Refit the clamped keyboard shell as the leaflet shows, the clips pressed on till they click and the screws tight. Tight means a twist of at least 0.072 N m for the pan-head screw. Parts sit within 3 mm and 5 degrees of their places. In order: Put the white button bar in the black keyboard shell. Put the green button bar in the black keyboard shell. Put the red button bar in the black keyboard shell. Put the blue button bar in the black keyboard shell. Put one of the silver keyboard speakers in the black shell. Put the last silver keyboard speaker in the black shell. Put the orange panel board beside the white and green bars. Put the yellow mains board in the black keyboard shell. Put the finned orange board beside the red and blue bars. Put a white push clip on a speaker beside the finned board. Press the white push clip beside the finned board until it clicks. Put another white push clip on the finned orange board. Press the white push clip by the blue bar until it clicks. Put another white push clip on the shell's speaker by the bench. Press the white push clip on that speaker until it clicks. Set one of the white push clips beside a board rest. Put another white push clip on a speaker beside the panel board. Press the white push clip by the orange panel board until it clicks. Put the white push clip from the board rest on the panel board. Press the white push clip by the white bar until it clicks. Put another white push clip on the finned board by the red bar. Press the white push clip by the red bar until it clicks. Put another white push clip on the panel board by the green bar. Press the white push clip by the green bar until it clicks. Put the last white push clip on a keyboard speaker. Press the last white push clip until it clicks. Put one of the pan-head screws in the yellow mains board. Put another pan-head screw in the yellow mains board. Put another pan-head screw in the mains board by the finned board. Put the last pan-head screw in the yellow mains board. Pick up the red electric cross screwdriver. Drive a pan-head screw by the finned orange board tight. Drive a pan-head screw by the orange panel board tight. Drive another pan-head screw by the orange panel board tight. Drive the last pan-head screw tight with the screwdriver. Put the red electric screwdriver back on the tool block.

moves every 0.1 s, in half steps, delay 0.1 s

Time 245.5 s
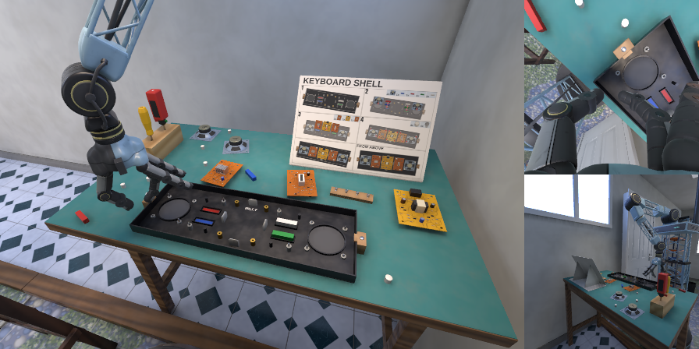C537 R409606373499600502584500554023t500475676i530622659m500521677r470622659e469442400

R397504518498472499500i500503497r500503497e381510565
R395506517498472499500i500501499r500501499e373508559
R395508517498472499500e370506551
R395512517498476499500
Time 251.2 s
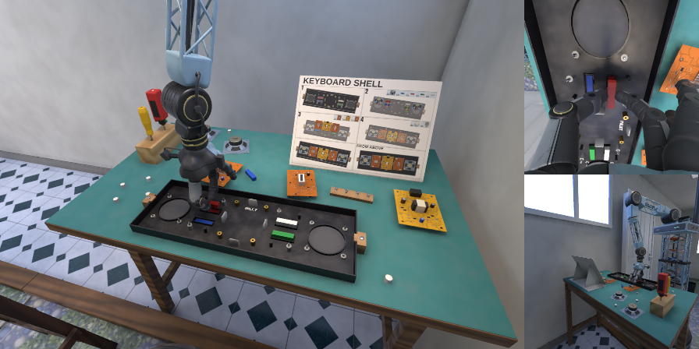C537 R454621384500600501528499596010t500482676i530611667m500515678r470612667e475439396

R500518500t500502500m500496499
R500512500t500501500m500499500
Rt500499500m500501500
hold
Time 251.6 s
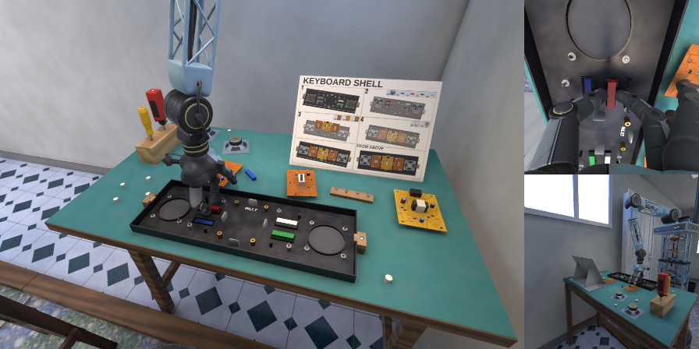C537 R454624384500600501529499596011t500481676i530611667m500516678r470612667e476442396

Rm500501500
Rt500499500m500501500
Rt500497500m500503500
hold
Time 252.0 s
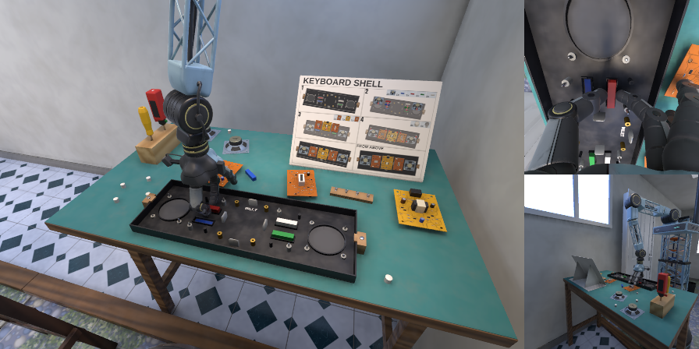C537 R454624384500600501529499596014t500480676i530611667m500517678r470612667e476442396

Ri500504497m500503500r500504497
R500498500i500508494r500508494
R500482500i500510492m500501500r500510492
R500462503500498500500t500499500i500509493r500509493
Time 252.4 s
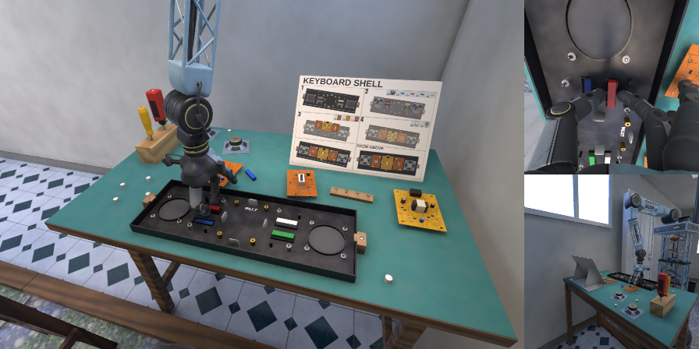C537 R454624384500600501529499596019t500478676i530616663m500520678r470616663e475440396

R510442516500494500500t500496500m500504500
R521434531500486500500t500492500i500503497m500508500r500503497
R533440548500476500500t500490500i500501499m500510500r500501499
R540454559499470502500t500488500i500501499m500511500r500501499
